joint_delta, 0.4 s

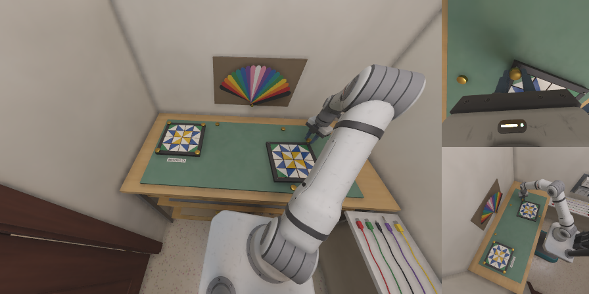R joints 23 40 91 0 50 32, 604 -232 66, 0 0 -100, -82 -57 0, 26. Torso joints 467. Base. Camera -2 162 672, 61 10 -78, 16 -99 0

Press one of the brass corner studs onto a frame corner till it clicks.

R505507503498490497474 B500500500
